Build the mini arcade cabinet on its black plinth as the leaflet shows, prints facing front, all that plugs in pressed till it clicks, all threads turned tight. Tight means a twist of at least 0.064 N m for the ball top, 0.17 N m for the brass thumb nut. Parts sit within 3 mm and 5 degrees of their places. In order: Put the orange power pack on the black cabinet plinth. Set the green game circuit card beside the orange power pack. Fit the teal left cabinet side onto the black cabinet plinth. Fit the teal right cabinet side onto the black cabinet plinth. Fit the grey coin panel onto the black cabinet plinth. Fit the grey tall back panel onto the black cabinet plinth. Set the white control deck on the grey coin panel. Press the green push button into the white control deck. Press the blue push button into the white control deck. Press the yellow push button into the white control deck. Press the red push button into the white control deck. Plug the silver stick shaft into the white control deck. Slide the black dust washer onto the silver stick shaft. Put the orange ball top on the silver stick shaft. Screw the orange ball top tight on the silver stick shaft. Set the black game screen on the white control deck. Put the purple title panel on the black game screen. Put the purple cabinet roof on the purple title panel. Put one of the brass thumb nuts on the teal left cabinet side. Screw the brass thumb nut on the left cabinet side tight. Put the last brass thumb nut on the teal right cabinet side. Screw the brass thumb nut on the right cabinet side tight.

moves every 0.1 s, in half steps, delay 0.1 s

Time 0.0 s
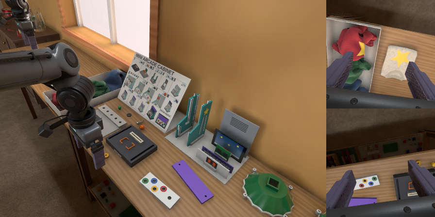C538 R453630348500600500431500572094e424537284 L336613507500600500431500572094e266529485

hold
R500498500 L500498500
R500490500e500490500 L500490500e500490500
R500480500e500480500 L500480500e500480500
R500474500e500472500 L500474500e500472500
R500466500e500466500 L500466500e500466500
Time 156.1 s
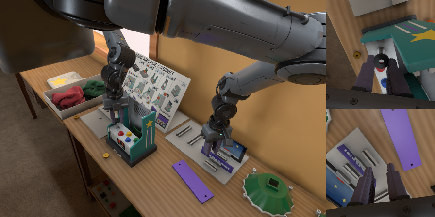C538 R554657380500600500405500469025e561535327 L459654415500600499595500531025e438551479

L501508502
L500508500
L500510500
L500510500
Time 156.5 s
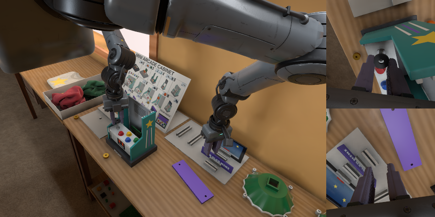C538 R554657380500600500405500469025e561535327 L459656416500600499595500531025e437552479

L500510500
L500510500
L500510500
L500500500
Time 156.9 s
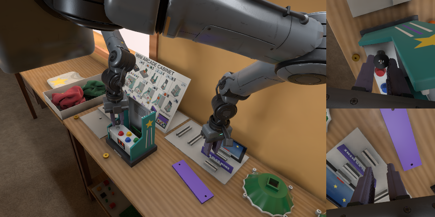C538 R554657380500600500405500469025e561535327 L459658416500600499595500531025e437553478

hold
hold
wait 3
L500488500
L500476500
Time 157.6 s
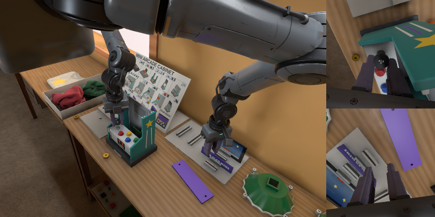C538 R554657380500600500405500469025e561535327 L459657416500600499595500531025e437553478

L500482500
hold
L500500500
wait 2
L500504500499500498500
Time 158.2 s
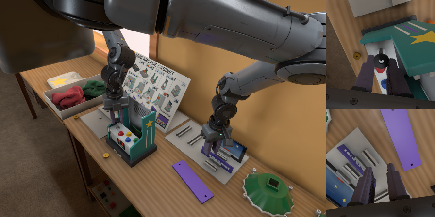C538 R554657380500600500405500469025e561535327 L459654416500600499595500531025e437551479

L500508500
L500510500
L502510499
L500510500
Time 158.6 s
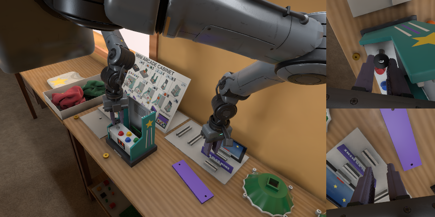C538 R554657380500600500405500469025e561535327 L459656416501600499595499531025e436552479

L500510500
L500510500
L499510498
L500500500
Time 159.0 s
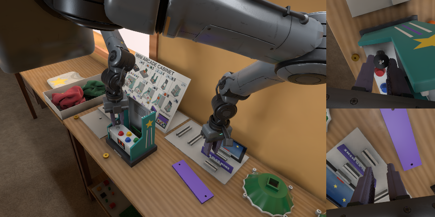C538 R554657380500600500405500469025e561535327 L459658416501600499595500531025e436553479

hold
hold
hold
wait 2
L499488498
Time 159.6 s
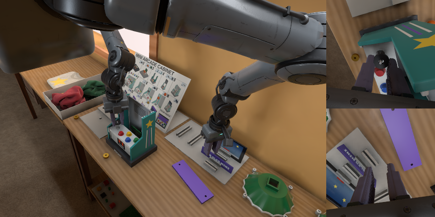C538 R554657380500600500405500469025e561535327 L459658416501600499595499532025e436553479

L499478498
L500484500
hold
hold
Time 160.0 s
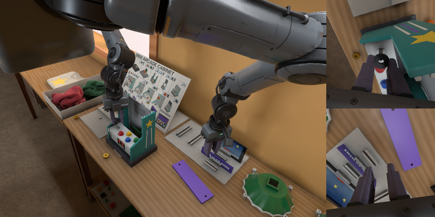C538 R554657380500600500405500469025e561535327 L459654416501600499595499532025e436552479

hold
L500502500
L500504500
L499506498503500501500
L500510500
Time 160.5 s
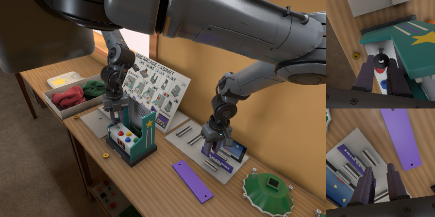C538 R554657380500600500405500469025e561535327 L459655416501600499595499532025e436552479

L500512500500500500500
L500512500
L500510500
L502510499
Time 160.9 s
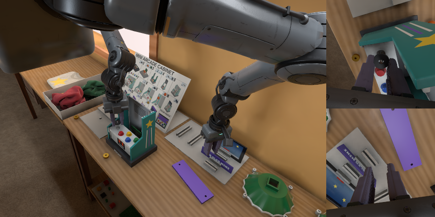C538 R554657380500600500405500469025e561535327 L459658416500600500595500531025e436554478

hold
hold
hold
L500512500
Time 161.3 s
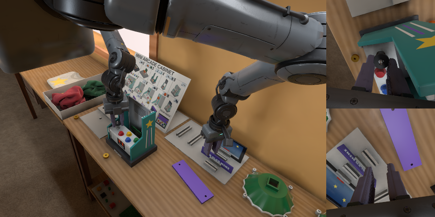C538 R554657380500600500405500469025e561535327 L459659416500600500595500531025e436554478

L498524501
L497526499
L500522500
hold
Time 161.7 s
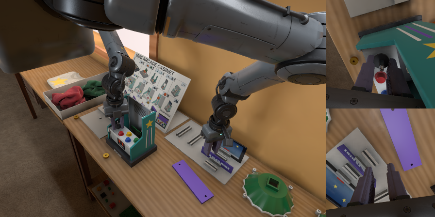C538 R554657380500600500405500469025e561535327 L459663416500600500595500531025e436557477

hold
L500500500
hold
L500500500500500500510
L500500500500500500508
hold
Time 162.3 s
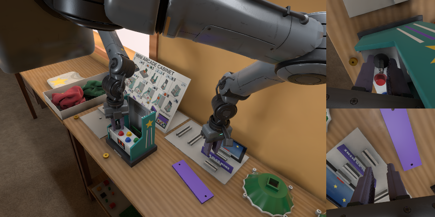C538 R554657380500600500405500469025e561535327 L459664416501600500595500531025e435557477

hold
hold
hold
hold
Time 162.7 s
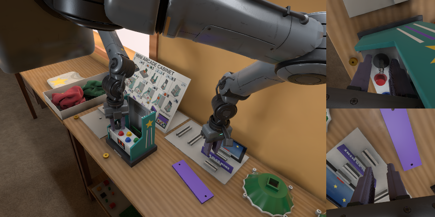C538 R554657380500600500405500469025e561535327 L459664416501600500595500531033e435557477

hold
L500472500500500500508
L500440500500502500500e509466516
L501418502498504501500e513450521
L502404499497506499500e511444522
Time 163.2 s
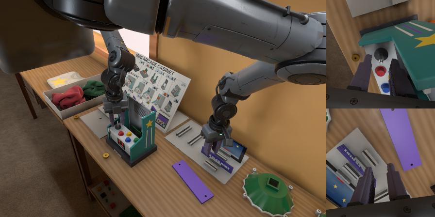C538 R554657380500600500405500469025e561535327 L459655416501600500595499530037e436554478

L503396501497506499500e509438522
L506396506496506501500e507432523
L520402523496508501500e504414526
L535414539496510499500e494402529
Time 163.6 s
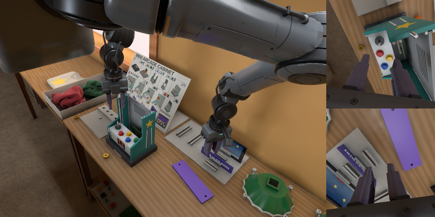C538 R554657380500600500405500469025e561535327 L460632417501600497597500526041e438540484

L551442557496510499500e479422527
L564474570494510500500
L570498577494510500500
L568514577496510499500e476508512
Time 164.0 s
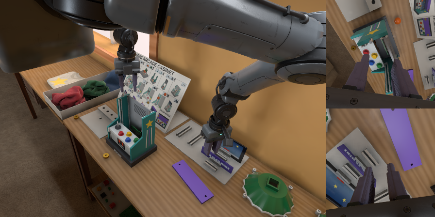C538 R554657380500600500405500469025e561535327 L473622431501600493598500518041e434524490

L564534572496510499500e490520503
L557554568496510499500e499522498
L543574550495510497500
L526592530495510497500
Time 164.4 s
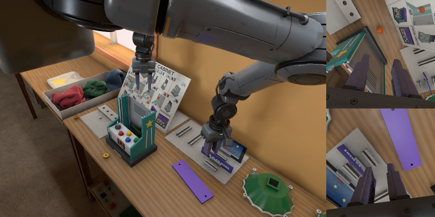C538 R554657380500600500405500469025e561535327 L486631446501599489599500510041e431527491

L504602507496510499500
L491606492496508499500
L485608484497508499500e511560474
L484604482497508499500
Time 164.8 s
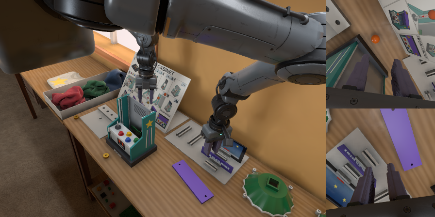C538 R554657380500600500405500469025e561535327 L487654447500599485600500503041e433540487

L485596484497506499500
L485588486497504499500
L488570489
L493548492500502500500
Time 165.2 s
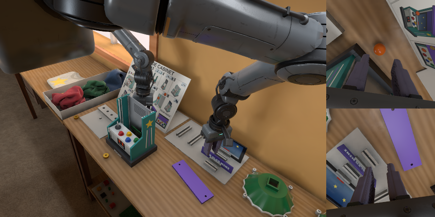C538 R554657380500600500405500469025e561535327 L483675444500598482600500499041e435553480

L499524496
hold
hold
hold
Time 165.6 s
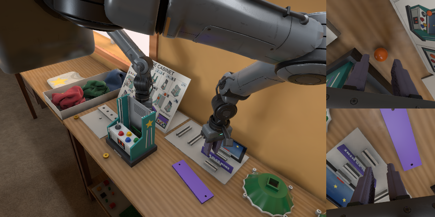C538 R554657380500600500405500469025e561535327 L483680443500598483600500498041e436557476

L500518500
L500534500
L499536498
L501528502
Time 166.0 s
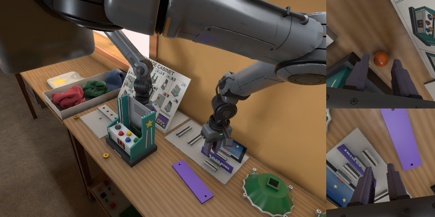C538 R554657380500600500405500469025e561535327 L483684443499598482600500498041e436560474

L501516502
hold
L500500500
hold
L500500500500500500460
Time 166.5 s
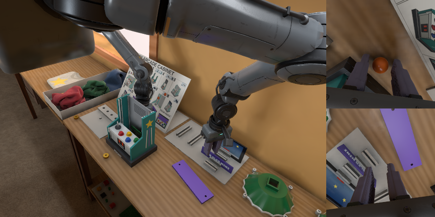C538 R554657380500600500405500469025e561535327 L483687443499598483600500498041e437562472

hold
hold
hold
hold
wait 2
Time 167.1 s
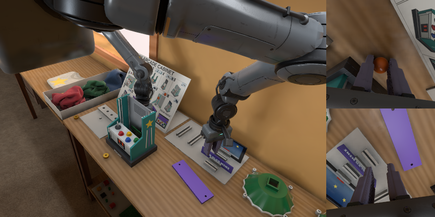C538 R554657380500600500405500469025e561535327 L483687443499598483600500498027e437562472

hold
L510484512
L521474521
L524494522
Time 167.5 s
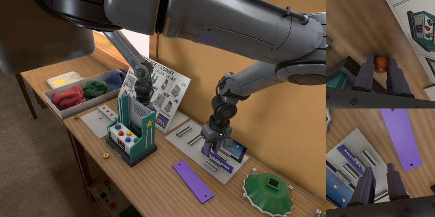C538 R554657379500600500405500469025e561535327 L484686444500598483600500498026e437562472

L517520514
L506520505
hold
hold
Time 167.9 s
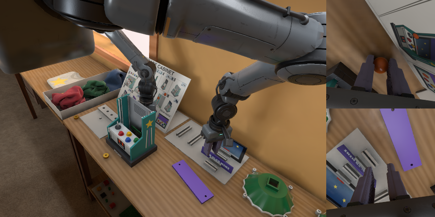C538 R554657379500600500405500469025e561535327 L488687448499598483600500498026e440562470

hold
L500500500500500500515
hold
hold
hold
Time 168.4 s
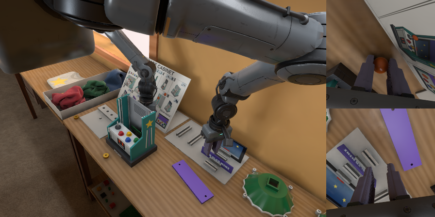C538 R554657380500600500405500469025e561535327 L488687448500598483600500498027e439562470

hold
hold
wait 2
L500468500506500500500e500472521
L501442502515500500500e502454533
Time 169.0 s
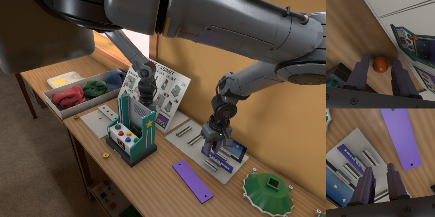C538 R554657380500600500405500469025e561535327 L487687448499599483600500498041e439562470

L501462504523498499500e509470514
L499496498525498499500
L500506494515500500500
L500502500
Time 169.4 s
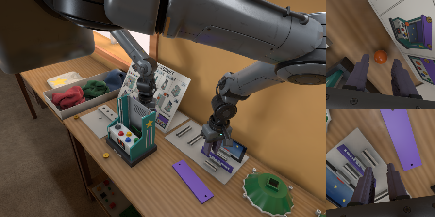C538 R554657379500600500405500469025e561535327 L487680447501600499600499499041e441556473

hold
hold
L500516500
L500528500
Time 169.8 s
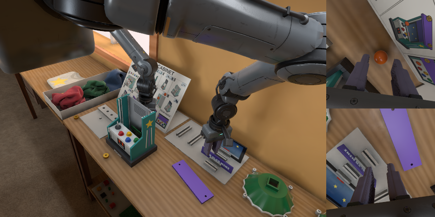C538 R554657380500600500405500469025e561535327 L488681448500600500600500499041e442557472

L499530498
L501524497
L502514499
hold
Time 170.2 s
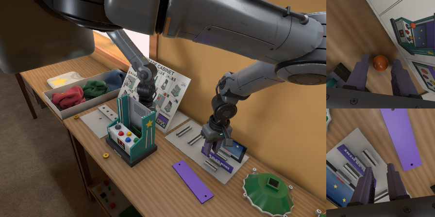C538 R554657380500600500405500469025e561535327 L488687448500600499600500499041e442561468

hold
hold
L501500502502500499460
hold
hold
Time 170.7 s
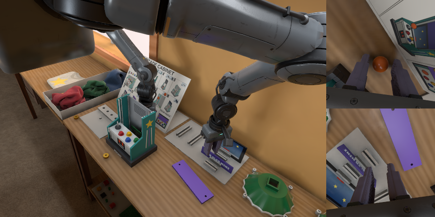C538 R554657380500600500405500469025e561535327 L488687448500600500600500499041e442561468

hold
hold
hold
hold
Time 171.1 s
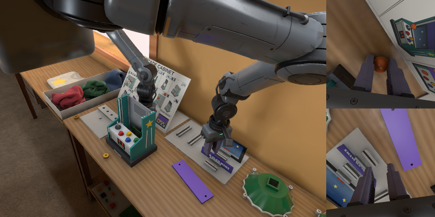C538 R554657380500600500405500469025e561535327 L488687448500600500600500499026e442561468

hold
L499476498
L500450500
L501426504500496500500
L500408500498494501500
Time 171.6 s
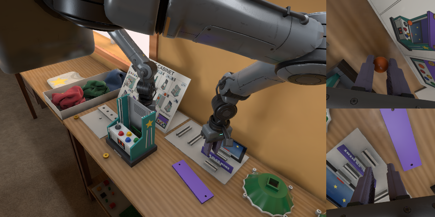C538 R554657380500600500405500469025e561535327 L488682448501600500600499499026e442558471

L500396500499492503500
L498390501501492502500
L497388497500492500500
L493390492498490501500
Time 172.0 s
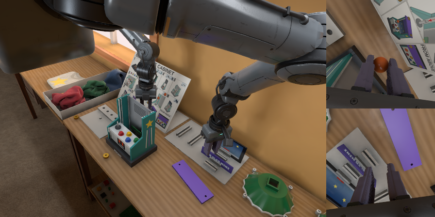C538 R554657380500600500405500469025e561535327 L488659448501600500600499504026e438545481

L481394481499488503500
L469400468501488502500e489450520
L456414453501488502500e494456514
L444428442501488502500e508446506
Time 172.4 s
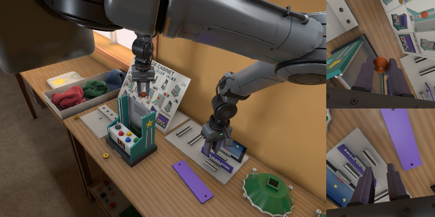C538 R554657380500600500405500469025e561535327 L484635443501600500599499512026e434533488

L434444430498488501500e516452497
L428462424498490501500e526462488
L426494423499490503500e535488479
L434524430501490502500e537526472
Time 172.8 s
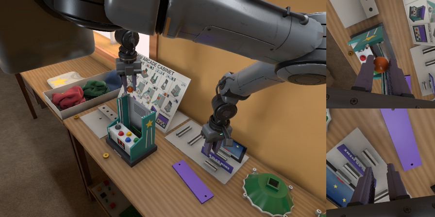C538 R554657380500600500405500469025e561535327 L469622429501600500598499521026e437523488

L453564450500490500500e523560474
L472594471498490501500e502580480
L490598487498492501500e484584488
L497588497500496500500e482570489
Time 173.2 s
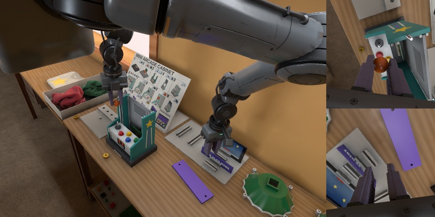C538 R554657380500600500405500469025e561535327 L459635418500600500596500529026e442534482

L498568501
L500546500
L501524502
hold
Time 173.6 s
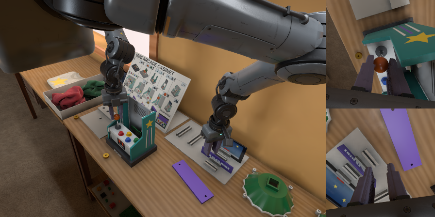C538 R554657380500600500405500469025e561535327 L458650417500600500595500530026e439546480

L501498502500498500500
L500498500
hold
hold
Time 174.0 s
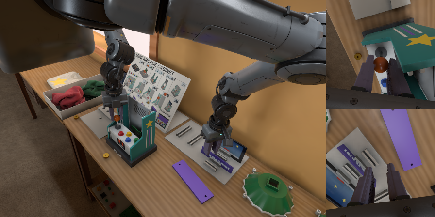C538 R554657380500600500405500469025e561535327 L458651417500600500595500531026e439547480

L502502499
L504504499
L502506499499500498500
L500510500
L498512501
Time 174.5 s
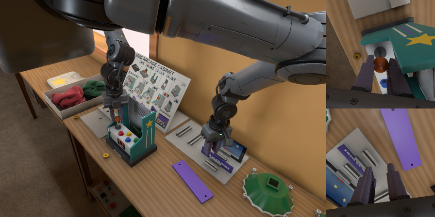C538 R554657380500600500405500469025e561535327 L459652417501600500595499531026e439547480

L500510500
L500506500
hold
hold
L500502500502548499505
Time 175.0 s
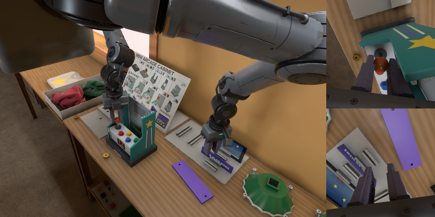C538 R554657380500600500405500469025e561535327 L459654417501600500595499531026e438549480

L500502500502596499500
L500502500502612499500e519482494
L500502500502612499500e511490496
L500502500502612499500e506496498
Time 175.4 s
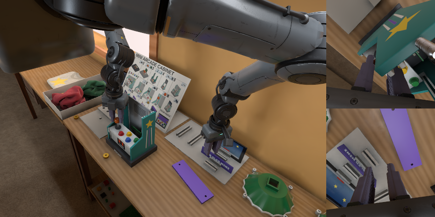C538 R554657380500600500405500469025e561535327 L459654417501600500597499474026e442545479

L500502500500614500500e496504501
L498502501500614500500e499502498
L498502501502612499500e501502497
L500502500502612499500e501502497
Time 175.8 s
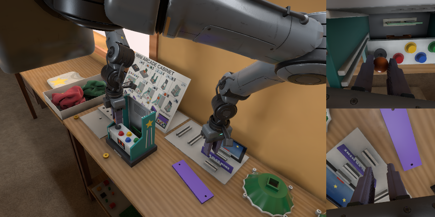C538 R554657380500600500405500469025e561535327 L459654417501600500543499410026e442545479

L500502500500612500500e503498497
L500502500500612500500e502498499
L498502501502612499500e501502497
L498502501502612499500e499504498
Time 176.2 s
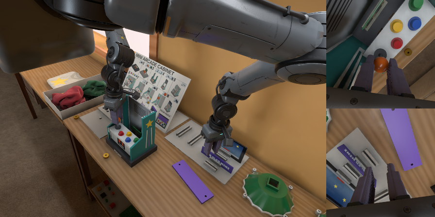C538 R554657380500600500405500469025e561535327 L459654417500600499459500409026e443544478

L500502500502614499500e498504501
L500502500500612500500e502500499
L500502500500612500500e498502501
L500502500502612499500
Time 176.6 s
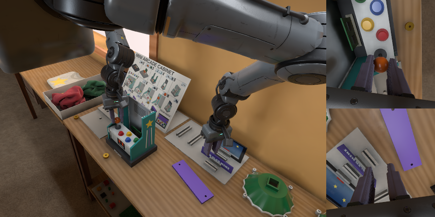C538 R554657380500600500405500469025e561535327 L458654417500600500407500463026e443544478

L500502500502604499500
L501502502500564500500
L500500500499522498500
hold
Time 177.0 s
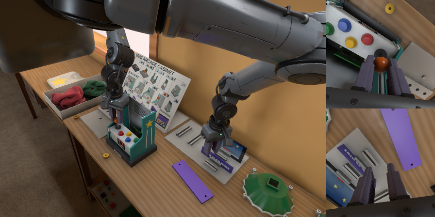C538 R554657380500600500405500469025e561535327 L458654417500600500409500542026e446541477

L500502500500500500500
hold
hold
L500500500500492500510
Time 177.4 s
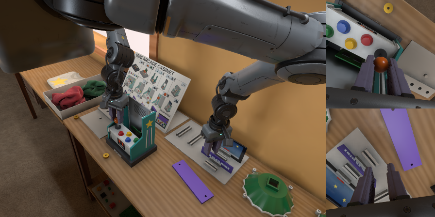C538 R554657380500600500405500469025e561535327 L458654417500600500410500543026e447541477

L500500500500480500507
L500500500499444498500
L500500500499406498500
L500500500500390500500
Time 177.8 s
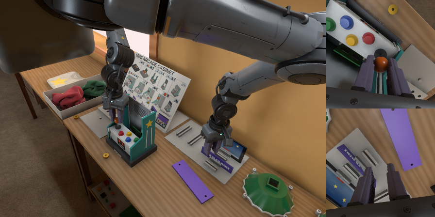C538 R554657380500600500405500469025e561535327 L458654417500600500403500523027e445543478

L502502499500388500500
L502500499500388500500
L500500500500388500500
L498500501499386498500
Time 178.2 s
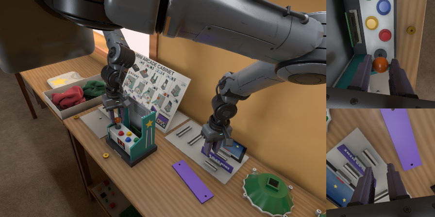C538 R554657380500600500405500469025e561535327 L459654417500600500419500441033e437551480

L500500500499388498500
L500500500500388500500
L500500500500388500500
L500500500500388500500
